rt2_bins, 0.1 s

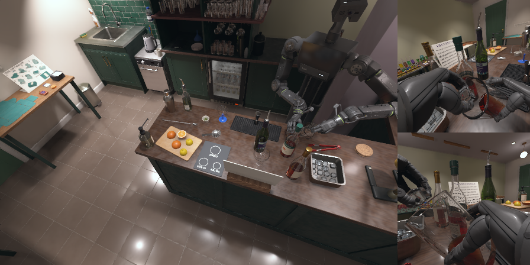R 473 149 114, 51 65 -57, 86 -33 39, 81, tips 12 -15 102, 17 82 106, 3 81 107, -11 80 103, -24 81 89. L 457 225 186, 8 -52 -85, -98 10 -16, 24, tips 13 -21 104, 20 -58 105, 5 -58 105, -9 -35 47, -18 -35 43. Base. Camera 1396 332 1141, -36 -50 -79, -73 68 -10

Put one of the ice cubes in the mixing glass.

0 128 128 128 128 128 128 39 128 128 128 128 128 128 128 128 128 128 128 128 128 128 128 128 125 124 128 128 128 227 128 128 128 128 128 128 128 128 128 128 128 128 128 128 128 128 128 128
